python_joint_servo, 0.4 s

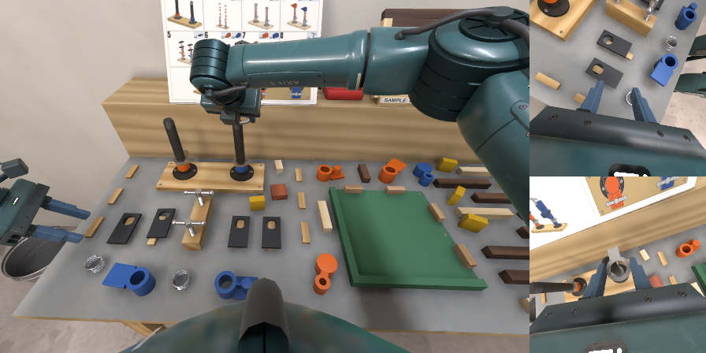R joints 106 -1 -102 76 -115 79 90, 593 54 229, 67 -10 -74, -15 -99 0, 41. L joints 98 94 -112 102 -56 63 -79, 377 395 93, 19 -59 -79, -96 -28 -2, 48. Torso joints 361. Base. Head 0 44. Camera 111 0 493, 72 0 -69, 0 -100 0
right.servo_j([1.845, -0.012, -1.787, 1.318, -2.001, 1.373, 1.563])
right.gripper.move(0.041)
left.servo_j([1.718, 1.646, -1.959, 1.785, -0.970, 1.106, -1.387])
left.gripper.move(0.048)
torso.move(0.361)
base.move(0.000, 0.000, 0.000)
head.move(-0.001, 0.767)

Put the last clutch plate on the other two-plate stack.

right.servo_j([1.834, -0.042, -1.788, 1.255, -2.008, 1.346, 1.524])
right.gripper.move(0.031)
left.servo_j([1.694, 1.648, -1.942, 1.684, -0.949, 1.359, -1.709])
